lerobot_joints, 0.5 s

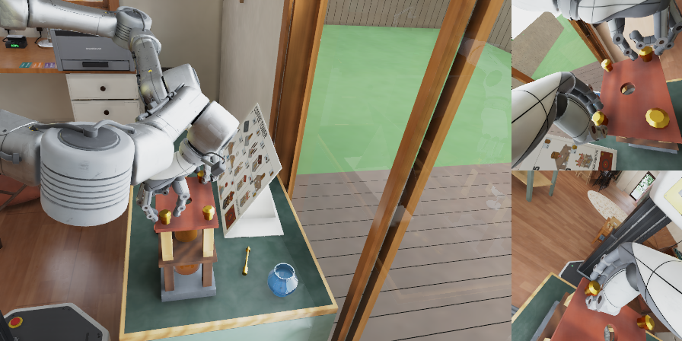R joints 72 49 -76 103 116 -95 -112, 511 -179 286, 0 0 -100, -100 0 0, 31, tips 15 27 134, 26 74 135, 7 74 135, -11 43 71. L joints 68 39 -79 109 54 -48 32, 607 -38 286, 0 0 -100, -50 87 0, 31, tips 15 -27 134, 26 -74 136, 7 -74 135, -11 -43 71. Torso joints 922. Base. Camera 518 -844 866, 23 79 -57, 97 -21 9
{"right_j1.pos": 72.0, "right_j2.pos": 48.8, "right_j3.pos": -76.1, "right_j4.pos": 103.3, "right_j5.pos": 116.5, "right_j6.pos": -95.3, "right_j7.pos": -112.2, "right_grip.pos": 30, "right_thumb_x.pos": 14.7, "right_thumb_y.pos": 27.0, "right_thumb_z.pos": 134.2, "right_index_x.pos": 25.6, "right_index_y.pos": 74.4, "right_index_z.pos": 135.4, "right_middle_x.pos": 6.8, "right_middle_y.pos": 74.1, "right_middle_z.pos": 135.2, "right_ring_x.pos": -10.9, "right_ring_y.pos": 43.1, "right_ring_z.pos": 71.4, "left_j1.pos": 67.7, "left_j2.pos": 38.8, "left_j3.pos": -78.9, "left_j4.pos": 108.5, "left_j5.pos": 54.2, "left_j6.pos": -48.3, "left_j7.pos": 31.9, "left_grip.pos": 30, "left_thumb_x.pos": 14.7, "left_thumb_y.pos": -26.9, "left_thumb_z.pos": 133.9, "left_index_x.pos": 25.5, "left_index_y.pos": -73.7, "left_index_z.pos": 135.6, "left_middle_x.pos": 7.0, "left_middle_y.pos": -74.0, "left_middle_z.pos": 135.4, "left_ring_x.pos": -11.0, "left_ring_y.pos": -43.2, "left_ring_z.pos": 71.2, "t1.pos": 922.3, "forward.pos": 0.0, "left.pos": 0.0, "turn_left.pos": 0.0}

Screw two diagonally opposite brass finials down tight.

{"right_j1.pos": 72.2, "right_j2.pos": 48.7, "right_j3.pos": -76.2, "right_j4.pos": 103.8, "right_j5.pos": 116.1, "right_j6.pos": -95.2, "right_j7.pos": -111.4, "right_grip.pos": 18, "right_thumb_x.pos": 16.0, "right_thumb_y.pos": 33.0, "right_thumb_z.pos": 134.2, "right_index_x.pos": 25.6, "right_index_y.pos": 67.3, "right_index_z.pos": 135.4, "right_middle_x.pos": 6.8, "right_middle_y.pos": 67.0, "right_middle_z.pos": 135.2, "right_ring_x.pos": -10.9, "right_ring_y.pos": 43.2, "right_ring_z.pos": 71.5, "left_j1.pos": 67.9, "left_j2.pos": 38.6, "left_j3.pos": -79.1, "left_j4.pos": 108.6, "left_j5.pos": 53.6, "left_j6.pos": -48.7, "left_j7.pos": 32.0, "left_grip.pos": 18, "left_thumb_x.pos": 16.0, "left_thumb_y.pos": -31.6, "left_thumb_z.pos": 134.9, "left_index_x.pos": 25.6, "left_index_y.pos": -64.9, "left_index_z.pos": 135.6, "left_middle_x.pos": 7.0, "left_middle_y.pos": -66.4, "left_middle_z.pos": 135.5, "left_ring_x.pos": -11.0, "left_ring_y.pos": -43.2, "left_ring_z.pos": 71.3, "t1.pos": 922.3, "forward.pos": 0.0, "left.pos": 0.0, "turn_left.pos": 0.0}
